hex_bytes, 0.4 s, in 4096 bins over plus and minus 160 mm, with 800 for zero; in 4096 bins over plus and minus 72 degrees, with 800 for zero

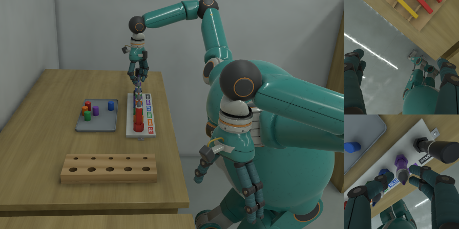R -120 534 1564, 2 100 4, 54 -4 84, 26, tips 0 -22 145, 12 21 147, -12 20 147. L 128 439 618, 0 100 0, -65 0 76, 126, tips 0 75 145, 12 -74 147, -12 -74 147. Base. Camera 653, 2 40 91, 100 -5 0

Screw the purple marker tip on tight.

7EF80D7EF7FB83B2C4C518007F4800800800800800800800800800800800800800000800800800800800800800800800800800800
